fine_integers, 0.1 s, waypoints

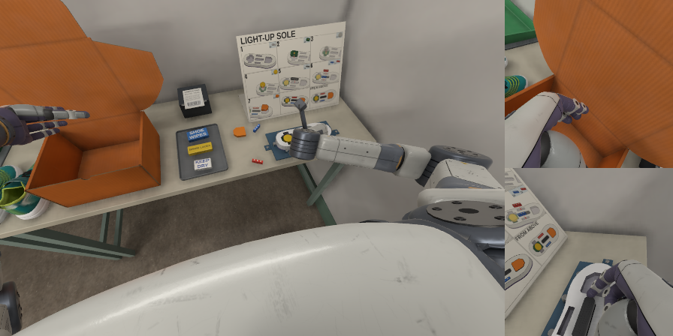R 512 -336 53, 67 0 -74, 0 -100 0, 36, tips 15 11 124, 15 79 125, 6 45 63, -10 42 56, -22 41 51. L 559 307 260, 56 -62 -55, -59 -76 26, 96, tips 15 12 123, 21 -106 124, 4 -106 125, -13 -107 122, -28 -104 102. Base. Camera 115 -19 565, 50 -14 -86, -27 -96 0
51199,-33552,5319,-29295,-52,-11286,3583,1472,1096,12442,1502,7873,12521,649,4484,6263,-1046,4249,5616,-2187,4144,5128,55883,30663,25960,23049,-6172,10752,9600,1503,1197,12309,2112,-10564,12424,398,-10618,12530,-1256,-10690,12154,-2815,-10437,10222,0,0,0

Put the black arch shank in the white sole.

51199,-33552,5319,-28795,-107,-12730,2054,1522,2366,12348,1604,6729,12368,651,4487,6254,-1021,4240,5617,-2116,4053,5202,55892,30683,26002,23088,-6170,10710,9600,1501,1195,12309,2112,-10563,12425,398,-10616,12531,-1257,-10692,12153,-2816,-10436,10223,-1,-51,-2
